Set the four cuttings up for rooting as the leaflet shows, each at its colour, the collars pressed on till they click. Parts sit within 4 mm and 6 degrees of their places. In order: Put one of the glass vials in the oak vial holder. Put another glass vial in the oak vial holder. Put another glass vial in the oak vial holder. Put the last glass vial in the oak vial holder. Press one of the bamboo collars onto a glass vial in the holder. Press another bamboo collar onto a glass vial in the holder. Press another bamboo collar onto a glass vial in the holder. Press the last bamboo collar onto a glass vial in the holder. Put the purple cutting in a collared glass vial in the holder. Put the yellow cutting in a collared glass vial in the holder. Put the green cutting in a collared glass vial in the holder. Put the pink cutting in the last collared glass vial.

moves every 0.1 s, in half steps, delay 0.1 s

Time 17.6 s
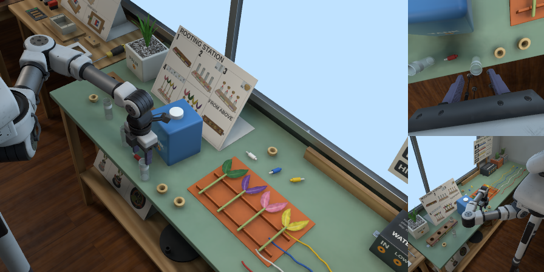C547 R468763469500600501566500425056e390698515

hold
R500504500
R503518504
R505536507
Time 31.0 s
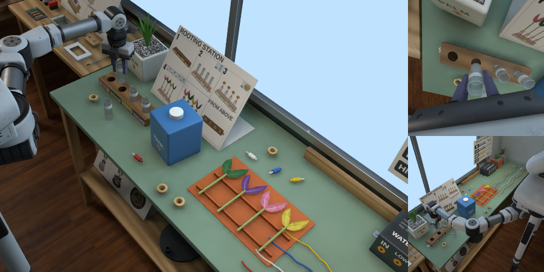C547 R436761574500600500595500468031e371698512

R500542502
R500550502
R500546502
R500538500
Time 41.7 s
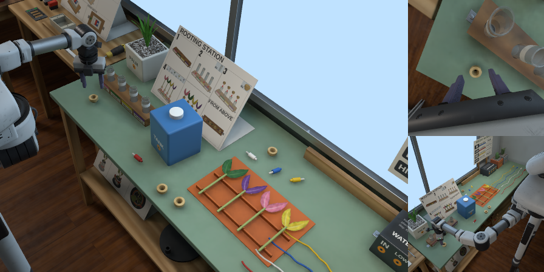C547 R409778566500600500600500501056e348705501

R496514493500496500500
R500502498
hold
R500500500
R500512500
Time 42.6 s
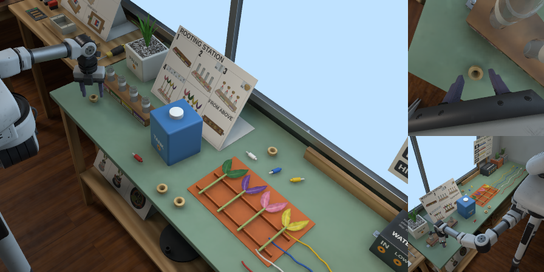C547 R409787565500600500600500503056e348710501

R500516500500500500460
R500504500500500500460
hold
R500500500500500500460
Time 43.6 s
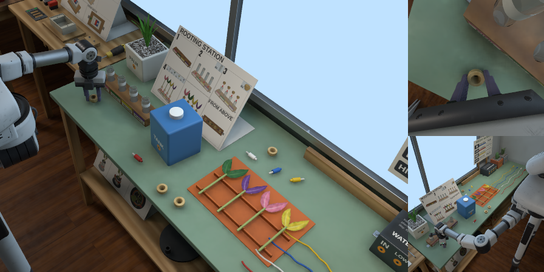C547 R409789565500600500600500503034e348711501

R507434513
R515414525
R524404538
R526404548
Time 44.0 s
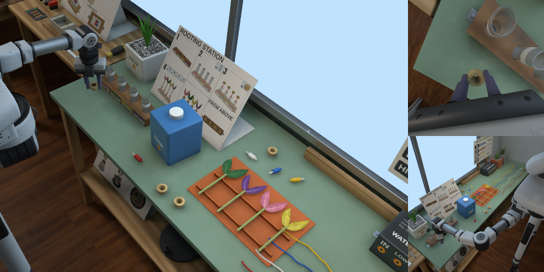C547 R412772570500600500600500503034e352703504

R529418551
R527438554
R533468565
R539492572
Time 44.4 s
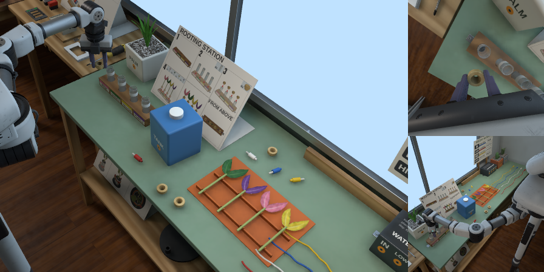C547 R418758583500600499600500503034e365697510

R535506560502500500500
R522510540
R510508518
R501504506
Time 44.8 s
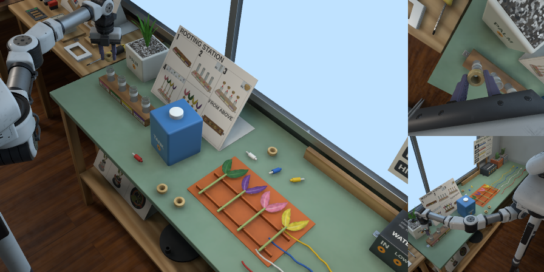C547 R423759592500600499600500503034e378698513

hold
R500500500
R502502498
R500516492506500499500
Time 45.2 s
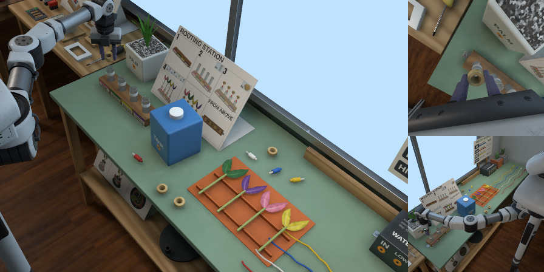C547 R423760592500600500600500503034e379698513

R499528486510500500500
R499532486508500500500
R500528490506500501500
R499524496
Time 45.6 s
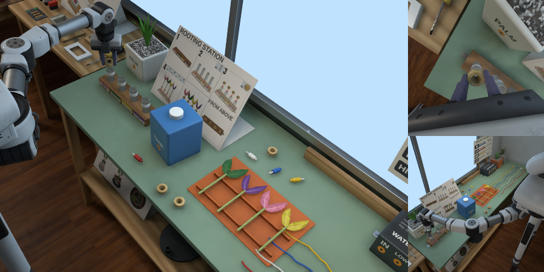C547 R423766589500600506600500503034e372700512

R500518500
hold
R500502500
hold
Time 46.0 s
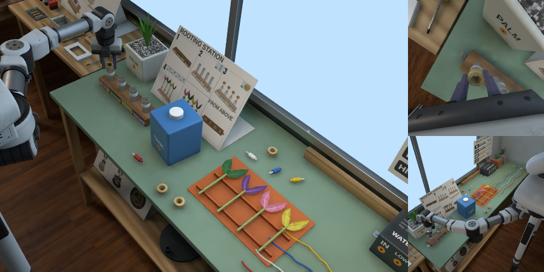C547 R423768589500600507600500503034e372701512

hold
R500508500
R500518500
R500524500
R500530500
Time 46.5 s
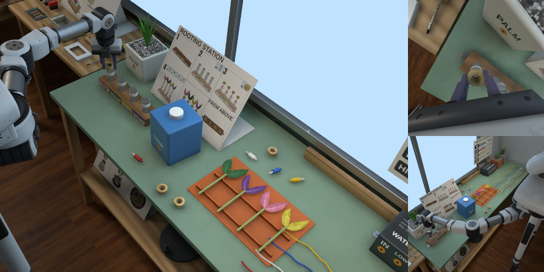C547 R423768589500600507600500503034e372702512

R500530500
hold
R500518498
R500508498
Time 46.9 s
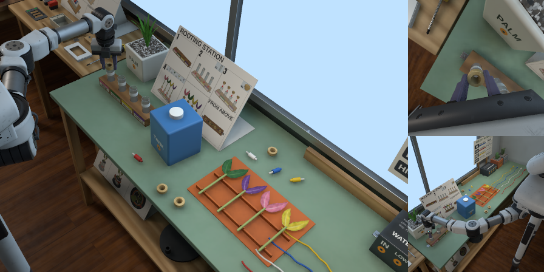C547 R423769589500600507600500503034e372702512

R500498500
R500488498
hold
R500492500
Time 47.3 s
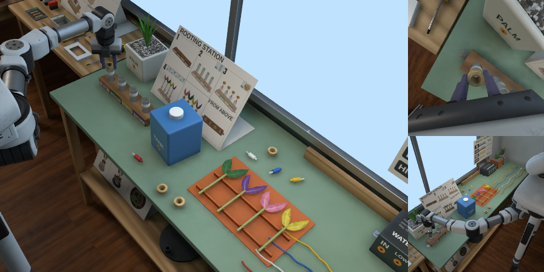C547 R423767589500600507600500503034e371701512

hold
hold
R500508500
R498516500500500500522
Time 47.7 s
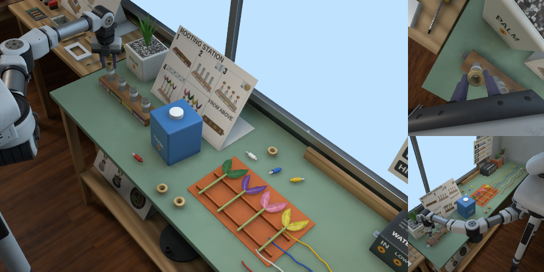C547 R423767589500600507600500503034e371701512

hold
R500504500
hold
R500502500
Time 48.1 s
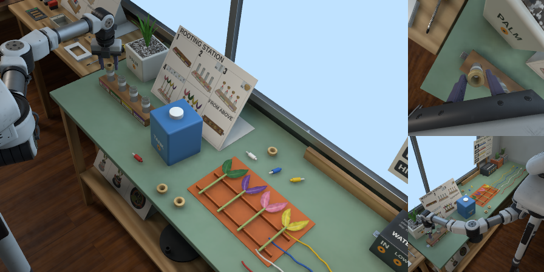C547 R423769589500600507600500503051e371702512

hold
R500496500
R500480500
R500462498
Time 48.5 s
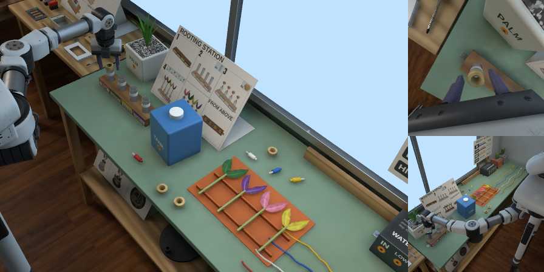C547 R423769589500600507600500503056e371702512

R502458487
R508464470
R515476440
R523486412
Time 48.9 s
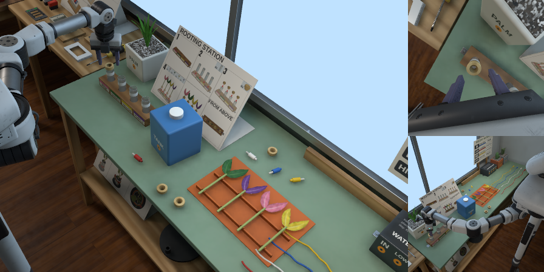C547 R425760582500600507600500503056e366696510

R527494393e445494478
R529498382e451498479
R530504376e458500482
R532504375
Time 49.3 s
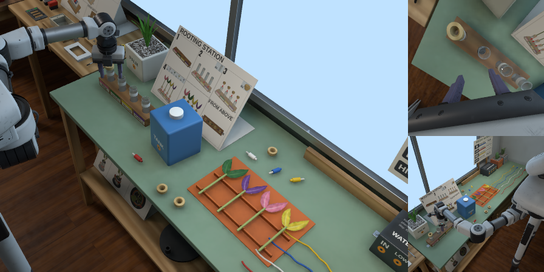C547 R430759561500600507600500503056e357695506

R532508375
R529512378
R531510378
R530512376
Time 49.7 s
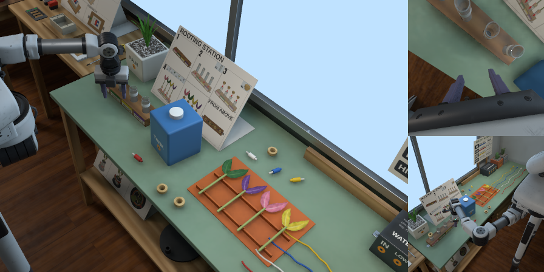C547 R437760534500600507600500503056e351694503

R531516378
R533518379
R537518380e540516518
R541520380e552518524
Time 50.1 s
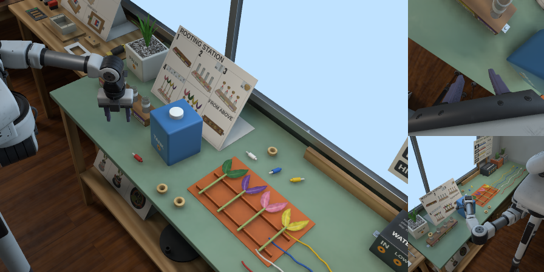C547 R444763508500600507600500503056e353694505

R542522382e569518527
R544524385e584522530
R553528389e602530529
R560530394e617532526
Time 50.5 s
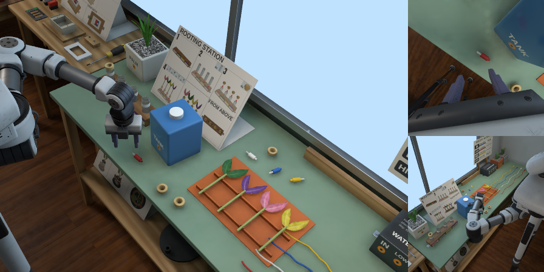C547 R456769479500600507600500503056e374700512

R573532404496500501500e630536517
R583534414494500499500e633538504
R589534433492500500500e617540495
R588530452492502500500e598536489
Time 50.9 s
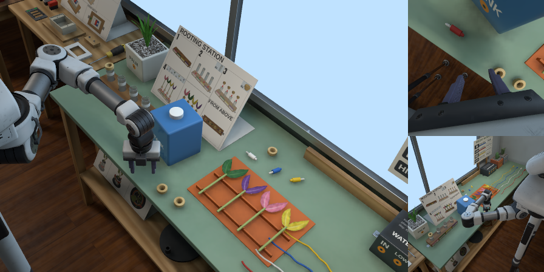C547 R473776461499600503600500503056e402708514

R570522472
R546514485498500498500
R524508495
R508502500498500498500
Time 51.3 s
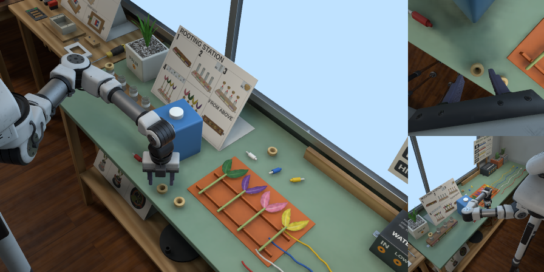C547 R484780456499600501600501503056e413712512

hold
hold
R498520500
R498538500
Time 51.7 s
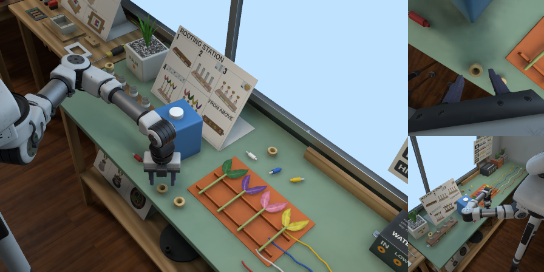C547 R484782457500600500600500503056e413713512

R498544502
R500538502500500500460
R500524500500500500460
R500510498500500500460
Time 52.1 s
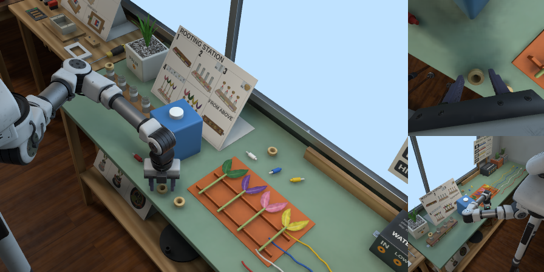C547 R484790457500600500600500503046e413716511

R500502500502500498460
R500500500502500498465
R500500500500500500500
hold
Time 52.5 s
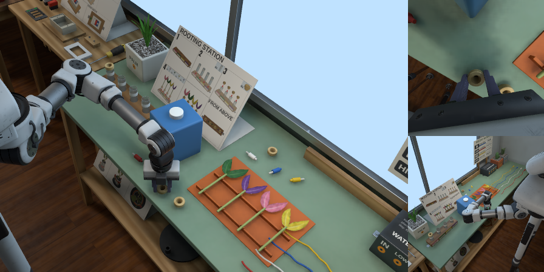C547 R484790457501600500600499503034e413716511

hold
hold
R500480500
R498456502
R493430507e485468509
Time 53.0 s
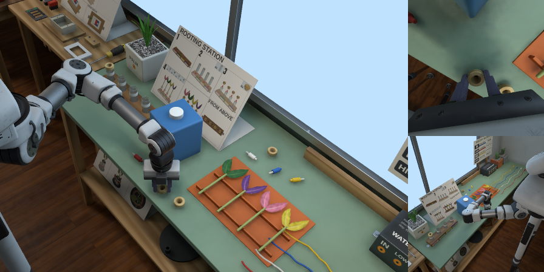C547 R484788457500600500600500503034e413716511

R485410517e472460512
R469404537e446454515
R454410558
R443426575
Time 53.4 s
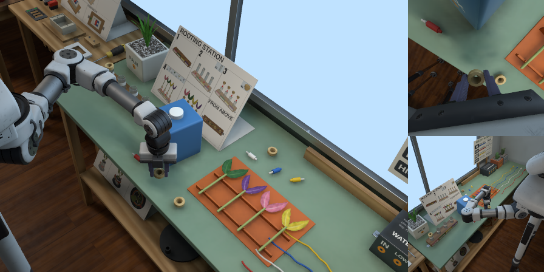C547 R481770461501600500600499503034e406707514

R438444586
R435462595
R434476601
R437486604e402500481
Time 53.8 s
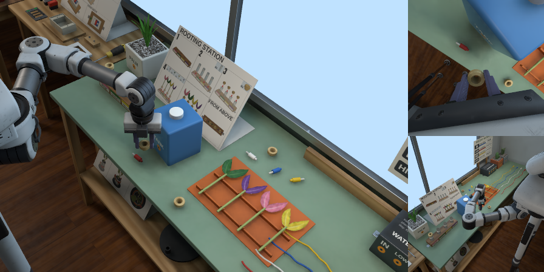C547 R467757479501600500600499503034e383699514

R440490606
R446494609
R453496613
R460498616
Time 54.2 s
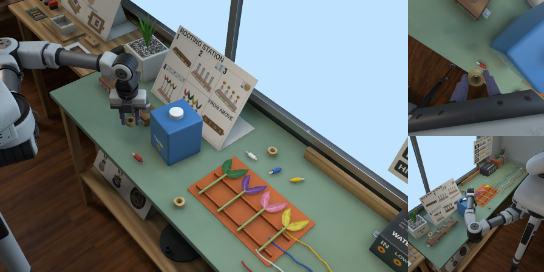C547 R454755502501600500600499503034e364699509

R466498617
R471498618
R475500619
R477504621
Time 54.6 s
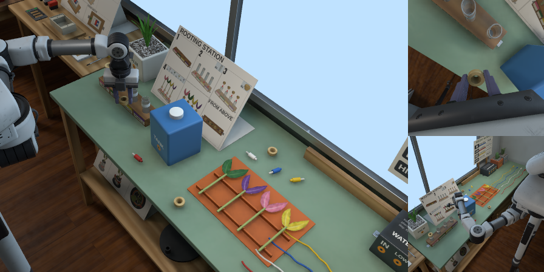C547 R445754531500600500600500503034e358698507

R479506620
R479510620
R481512618
R483514609
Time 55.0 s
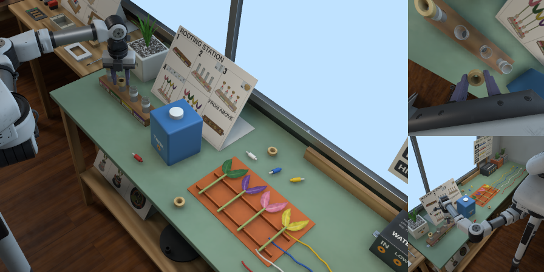C547 R440756557500600499600500503034e364699509

R487516596
R492514571
R497510547
R499504525
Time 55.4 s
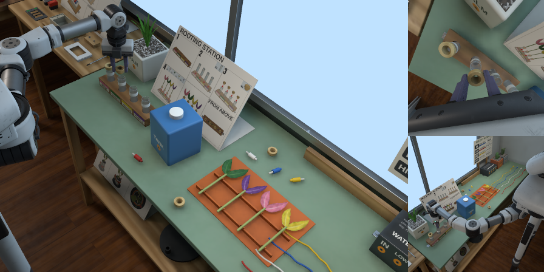C547 R436759574500600500600500503034e371699512

R501502506500500500500
R502500500
hold
R502502498
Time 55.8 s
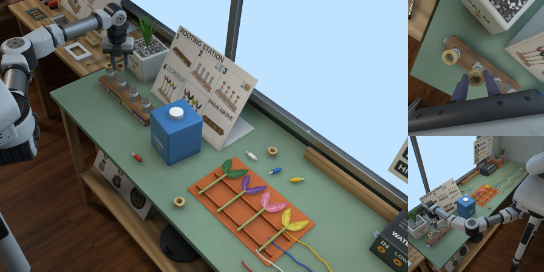C547 R436759577500600500600500503034e374700512

R502514489
R503526483
R503530485
R502526491e498520500
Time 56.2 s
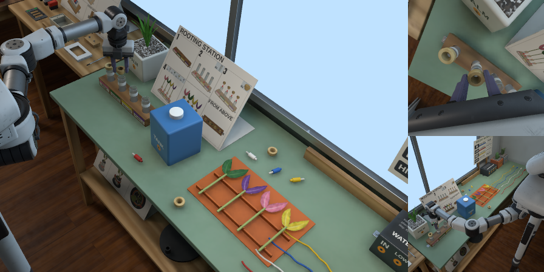C547 R437762575500600500600500503034e372701512

R502522498
R500516500
R500508500
hold
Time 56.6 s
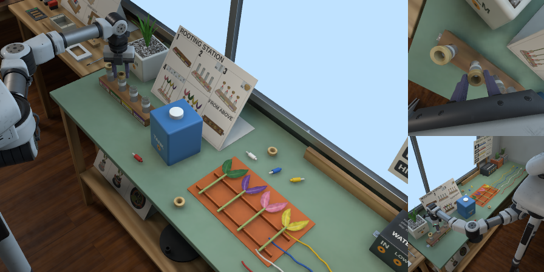C547 R437767574500600500600500503034e372704512

hold
R500508500
R500516500
R500522500
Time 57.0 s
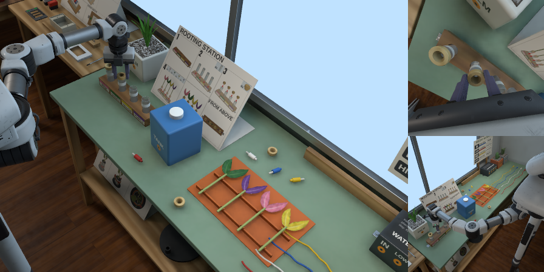C547 R437768574500600500600500503034e372705512

R502528500
hold
hold
R502516498
R502506498
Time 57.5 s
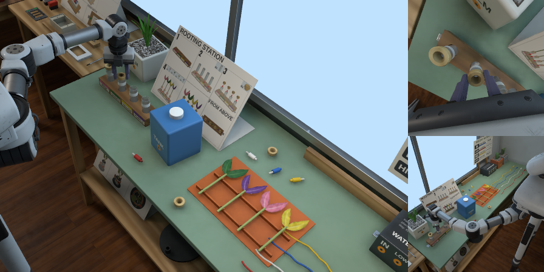C547 R437768575500600501600500503034e372705512

R502494498
R502486498
R502486500
hold
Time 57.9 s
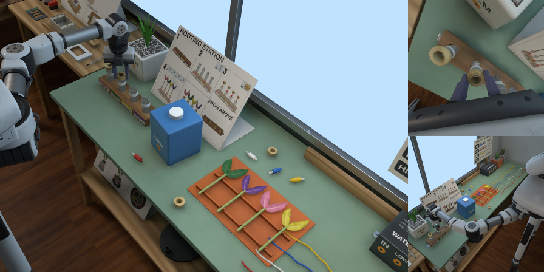C547 R437767574500600500600500503034e372704512

hold
hold
R500508498
R498516498500500500521
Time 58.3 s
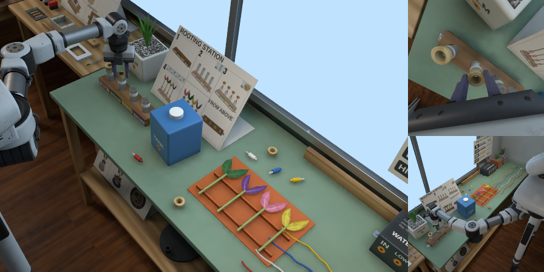C547 R437767574500600500600500503034e372704512

R498514500
hold
R500504500
hold
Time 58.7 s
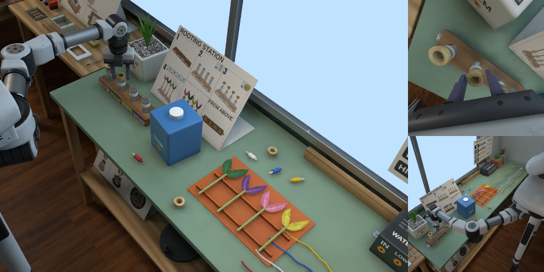C547 R437769574500600500600500503055e372705512

hold
R500496500
R500480500
R500462498
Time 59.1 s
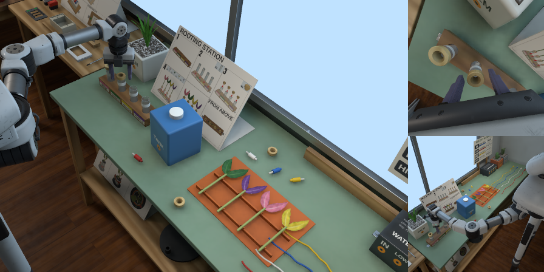C547 R437768574500600500600500503055e372705512

R500458488
R504464471
R508476439
R510486408
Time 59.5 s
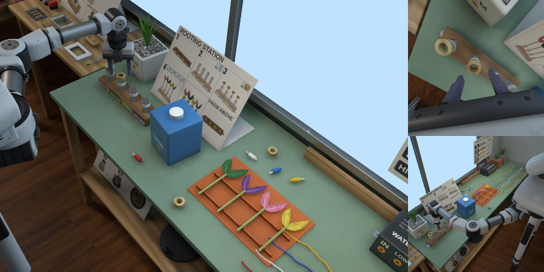C547 R437760570500600500600500503055e369701511

R515492389
R517496378500500500500e456506484
R518498376
R520498376
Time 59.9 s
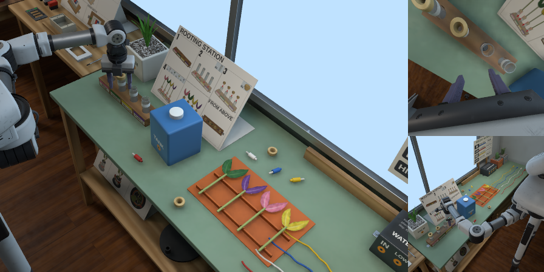C547 R441758542500600501600500503055e358700507

R524496375
R526496374
R528496376e509502506
R533498377e524504509
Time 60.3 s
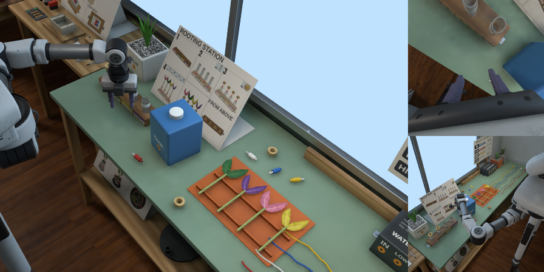C547 R447757515500600501600500503055e357700506

R544500381500500500500e545502520
R552504384e564504524
R561510388e587506527
R567512395e603506526
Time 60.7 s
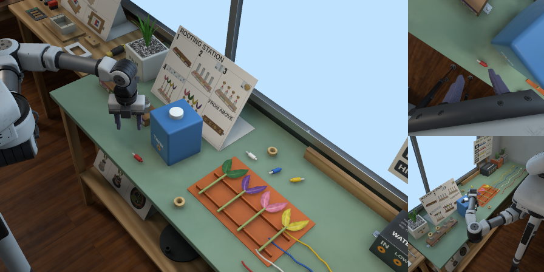C547 R456757493500600502600500503055e365700510

R574516400
R578520403
R581528406e631522502
R582536410
